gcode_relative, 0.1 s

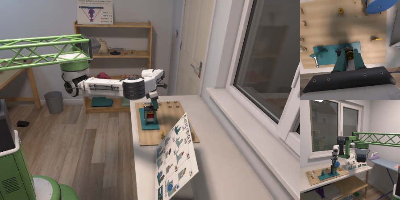R 790 -98 968, 24 -9 -97, -35 -94 0, 25. Base. Camera 109 -1098 1659, 47 74 -47, 85 -52 3

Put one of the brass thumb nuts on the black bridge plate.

G91 G1 X-0.4 Y0.0 Z-0.5 A0.0 B0.0 C0.0 S15.0
